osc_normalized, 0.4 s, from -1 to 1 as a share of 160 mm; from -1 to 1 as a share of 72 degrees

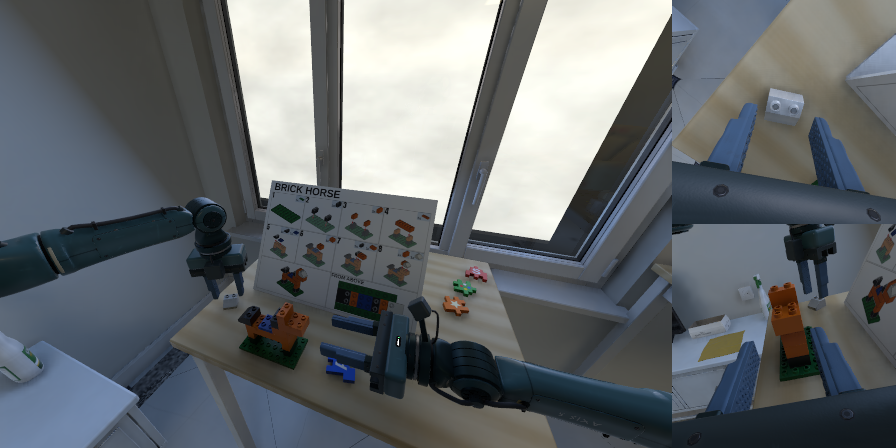R 368 19 99, 28 96 -8, 96 -28 -1, 46. L 513 286 43, -1 1 -100, 23 -97 -1, 46. Base. Camera 120 4 450, 88 4 -48, 4 -100 0

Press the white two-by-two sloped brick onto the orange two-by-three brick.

[0.000, 0.000, 0.000, 0.000, 0.000, 0.000, 0.17, 0.004, 0.006, -0.150, 0.000, -0.001, 0.004, 0.16, 0.000, 0.000, 0.000]
